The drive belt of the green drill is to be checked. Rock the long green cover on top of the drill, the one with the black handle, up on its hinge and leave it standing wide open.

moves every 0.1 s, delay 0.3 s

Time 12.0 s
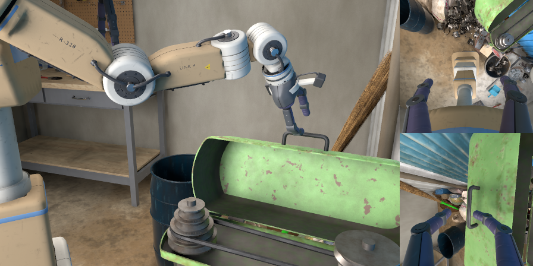C518 R558560456546580538463557426041t500463649i500520647e465527419 L446514476500600500542500409126t500575646i500426647e407435517

R492478495
R495488497
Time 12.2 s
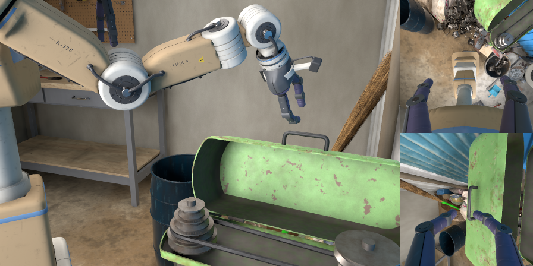C518 R554552452546580539463557427029t500476647i500521647e463528419 L445514475500600500542500409126t500575646i500426647e407435517

hold
R498497499
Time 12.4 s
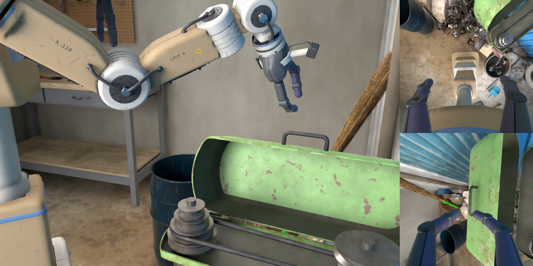C518 R552545450546580539463557427026t500478647i500521647e463528419 L445514475500600500542500409126t500575646i500426647e407435517

hold
hold
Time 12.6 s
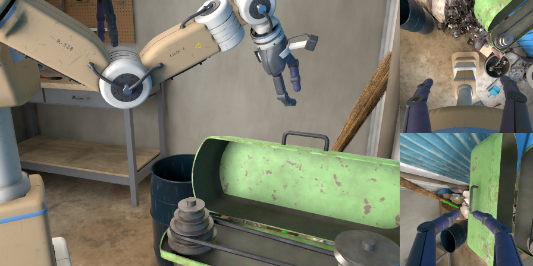C518 R551543449546580538463557427026t500479646i500521647e464527419 L445514476500600500542500409126t500575646i500426647e407435517

hold
hold
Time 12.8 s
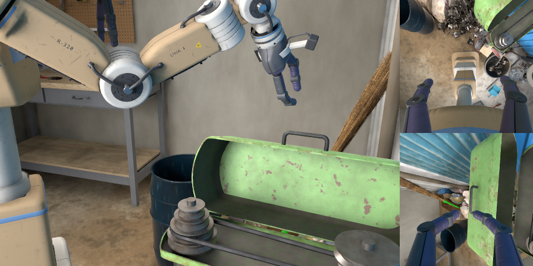C518 R551543449546580539463557427026t500479646i500521647e464527419 L445514475500600500542500409126t500575646i500426647e407435517

hold
hold
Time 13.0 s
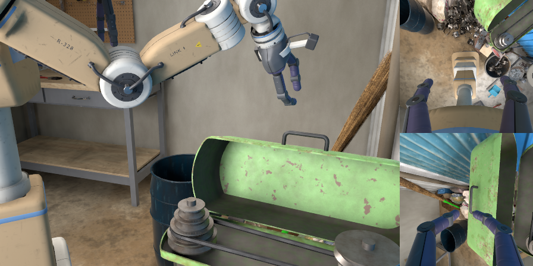C518 R551543449545580539462557427026t500479646i500521647e464527419 L445514476500600500542500409126t500575646i500426647e407435517

hold
hold
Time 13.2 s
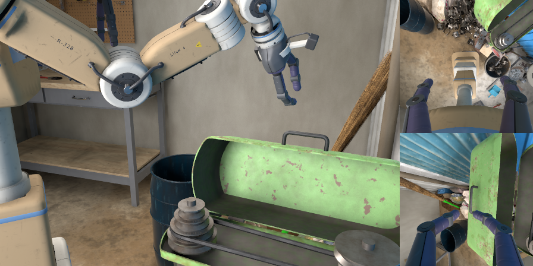C518 R551543449545580539462556427026t500479646i500521647e464527419 L445514476500600500542500409126t500575646i500426647e407435517

hold
hold
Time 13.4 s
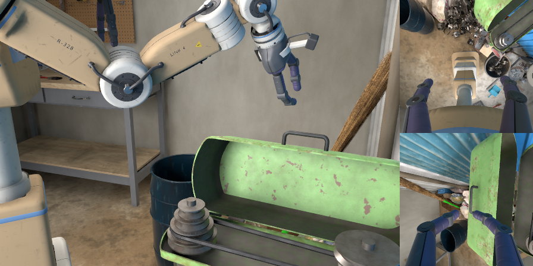C518 R551543449545580539462557427026t500479646i500521647e464527419 L445514476500600500542500409126t500575646i500426647e407435517

hold
hold
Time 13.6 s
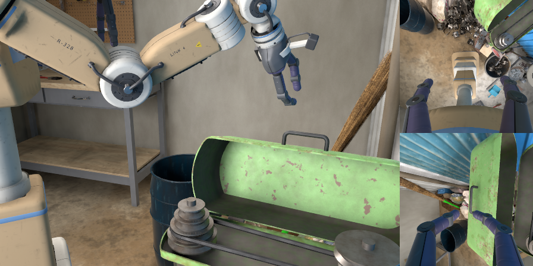C518 R551543449545580539462557427026t500479646i500521647e464527419 L445514476500600500542500409126t500575646i500426647e407435517

done
